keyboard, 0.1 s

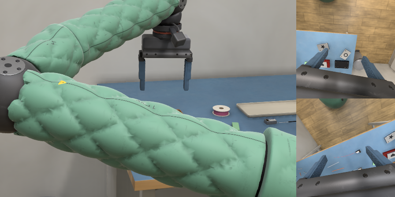R 483 372 1166, 0 100 0, -100 0 -3, 110. L 49 388 1131, 0 100 -1, -100 0 -6, 95. Camera 629, 1 35 94, 100 -3 0

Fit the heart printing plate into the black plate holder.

L> d10 f6 w21 q1
